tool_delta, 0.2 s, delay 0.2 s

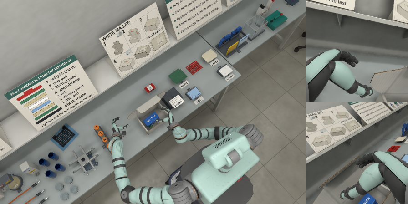R -15 1469 558, -89 31 34, 36 0 93, 70, tips 12 -2 105, 18 80 105, 4 81 105. L -258 1535 533, 51 56 65, 79 -1 -61, 66, tips 13 0 104, 17 -78 105, 4 -79 106. Base. Camera 2524, -3 92 40, 100 4 0

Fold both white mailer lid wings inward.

R490519494508497496487t500508500i500491500m500492500 L501499504500499500485t500490500i500510500m500508499 B500500500
